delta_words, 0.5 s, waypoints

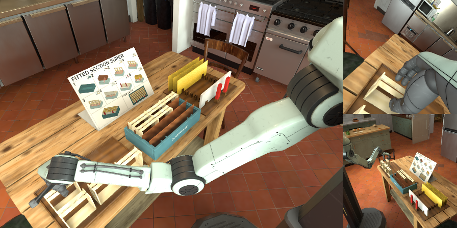R -383 748 391, -1 100 1, -76 -2 65, 44, tips 19 25 149, 31 88 150, 8 88 150, -13 49 79. Base. Camera 871, 2 69 72, 100 -2 0

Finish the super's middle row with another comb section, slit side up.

R right 0 close 17t500508500i500490499m500489500r500500500 B500500500
